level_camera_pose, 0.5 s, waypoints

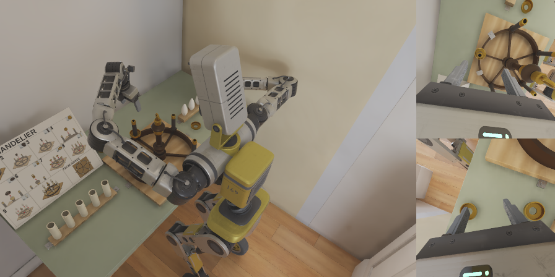R 153 1069 1082, -4 88 -47, -100 -1 7, 76. L -259 874 968, 13 97 20, 85 0 -53, 76. Base. Camera 1147, 6 74 67, 100 -8 0
R538767521496588453400499507076 L435718492513597520585500447076 B500500500

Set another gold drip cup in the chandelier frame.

R553775519497588453400500505076 L426732490500595530600500499076
